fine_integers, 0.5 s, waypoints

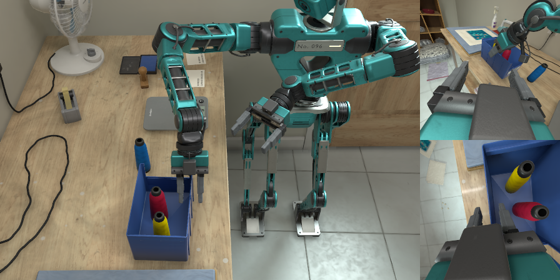R 595 -406 112, 50 0 -86, 1 -100 0, 40. L 459 -244 193, 72 -65 -24, -67 -75 0, 94. Camera 1315 -357 1075, -69 0 -72, 1 100 0
59534,-40555,11221,-30322,-91,-8211,3994,45916,-24426,19291,20381,-7755,15889,9400

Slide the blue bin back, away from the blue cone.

59235,-40479,16004,-30361,-90,-8068,6494,45917,-24423,19294,20383,-7733,15907,9400
